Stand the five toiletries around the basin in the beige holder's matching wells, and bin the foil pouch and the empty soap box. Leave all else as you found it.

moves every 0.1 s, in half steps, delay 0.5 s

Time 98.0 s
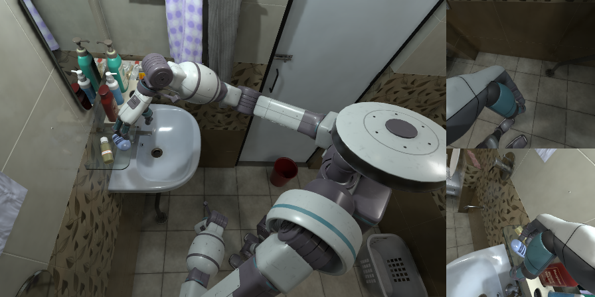C557 R435686392489599513428501430076t521509654i530606655m506606654e545691442 L515842348525584549569449551000t520452653i526436655m509445585e498736236

R502506502 L500500500
hold
hold
hold
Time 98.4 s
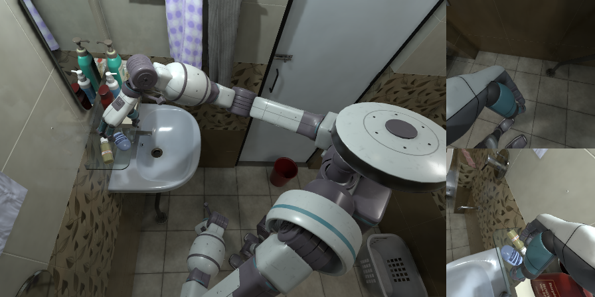C557 R427691390489599513428501430076t521509654i530606655m506606654e542691438 L515843348525584549569449551000t520452653i526436655m509445585e498737236

R498524498498506500500
R498550496498510500500
R498566500500508500500
R494558504
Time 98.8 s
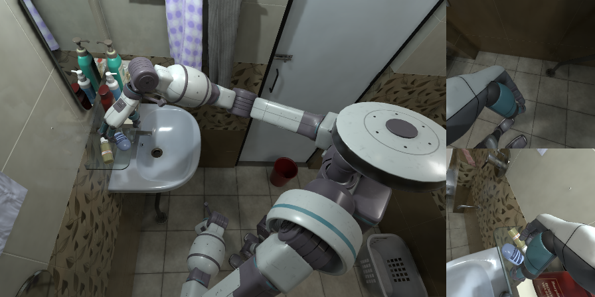C557 R427692390488598513428500430076t521509654i530606655m506606654e542692438 L515843348525584549569449551000t520452653i526436655m509445585e498736236

R494548506
R496538504
R498520502
R500508500
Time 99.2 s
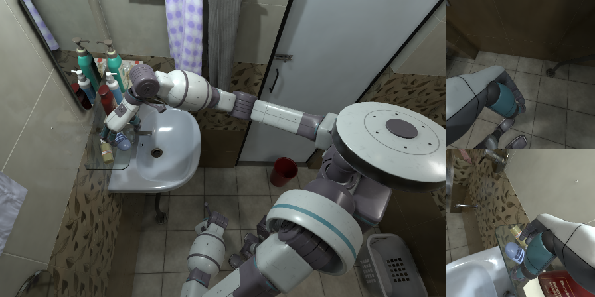C557 R427701390489599513425500434076t521509654i530606655m506606654e544697438 L515843348526584548569449551000t520452653i526436655m509445585e498737236

hold
hold
hold
hold
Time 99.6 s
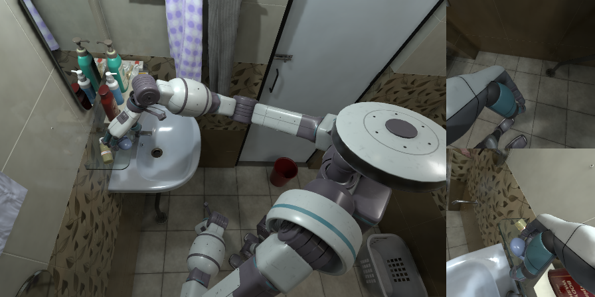C557 R426709391489599513425500434076t521509654i530606655m506606654e546702437 L515843348525584548569449551000t520452653i526436655m509445585e498736236

Rt500502500i500497500m500497500
Rt500505500i500495500m500495500
Rm500495500
Rt500504500i500495500m500495500
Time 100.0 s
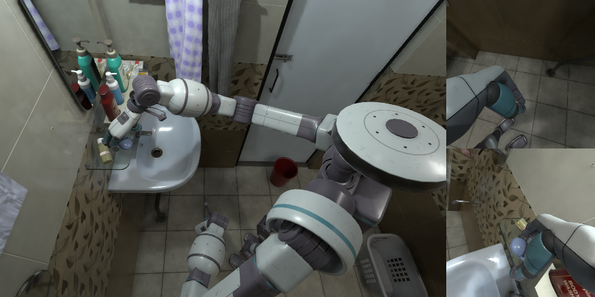C557 R426709391488599513425499434076t521509654i530606655m506606654e546702437 L515843348525584548569449551000t520452653i526436655m509445585e498736236

Rt500503500i500495500m500495500
Rt500503500i500495500m500495500
Rt500503500i501495500m500495500
Rt500504500i501495500m500495500
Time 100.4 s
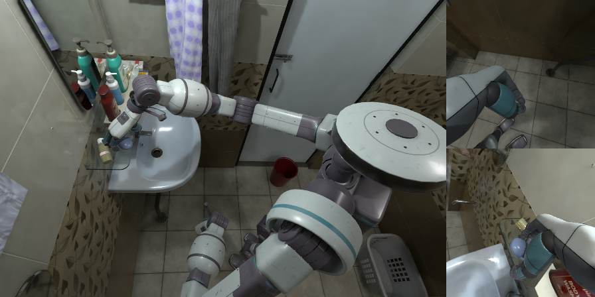C557 R426709391488599512425499434069t521513654i529604655m506602655e546702437 L515843348525584549569449551000t520452653i526436655m509445585e498737236

Rt500504500i500495500m500495500
Rt500504500i500495500m500495500
Rt500504500i500495500m500495500
Rt500504500i500495500m500495500
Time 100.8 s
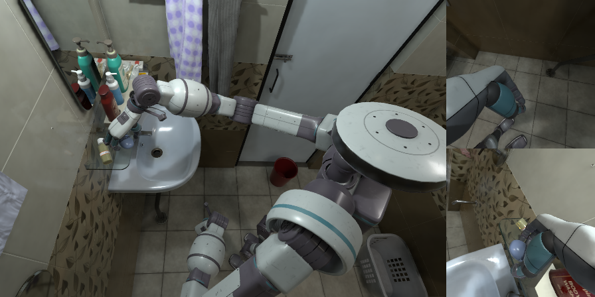C557 R426709391488599512425499434061t521517654i529600655m506596655e546702437 L515843348525584549569449551000t520452653i526436655m509445585e498736236

Rt500499500i500495500m500500499
Ri500495500
Ri500495500m500501500
Ri500495500
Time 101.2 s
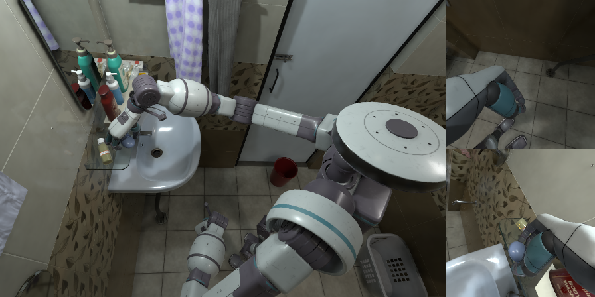C557 R426708391488599512425499434052t522521654i530596655m506591655e546702437 L515843348525584549569449551000t520452653i526436655m509445585e498736236

Ri500495500
Ri500494500 Lt501497499
Ri500494500
Ri500494500
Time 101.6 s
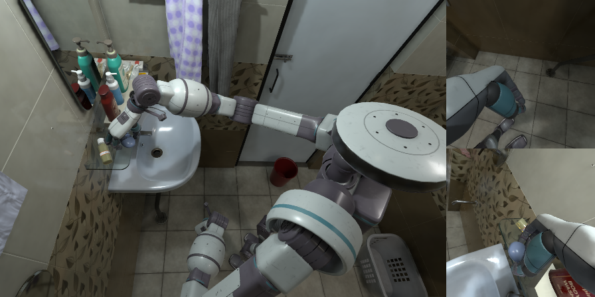C557 R426708391488599512425499434051t522519654i529592655m506591654e546702437 L515843348525584549569449551000t520452653i526436655m509445585e498736236

Rt500510499i500495499m500497499
Rt501520497i500490497m500494498
Rt502529494i500484495m500491497
Ri500483495
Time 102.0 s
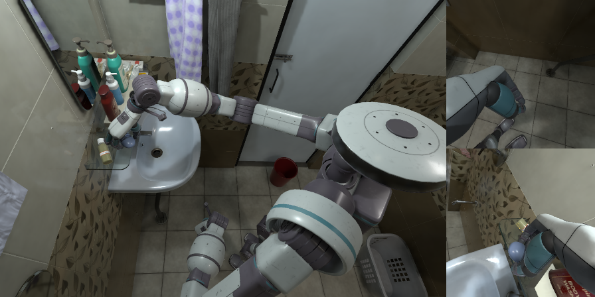C557 R426708391488599512425499434049t521519654i529587655m506591655e546702437 L515843348525584549569449551000t520452653i525436655m509445585e498736236

Rt502527494i500482495m500490497
Lt501498500
hold
hold
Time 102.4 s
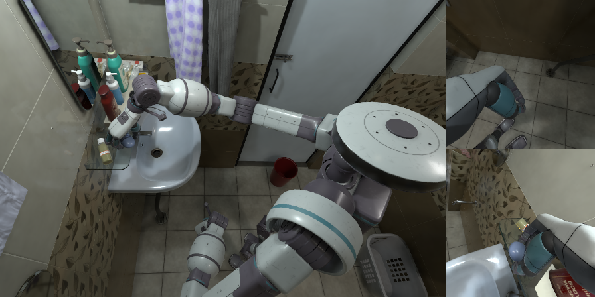C557 R426708391488599512425499434044t522523653i529586654m506590654e546702437 L515843348525584549569449551000t520452652i525436655m509445585e498737236

hold
R500476502
R502448502498502500500
R506434504490510506500
R512446506482518510500
R516466510478522512500
R516478510476524514500
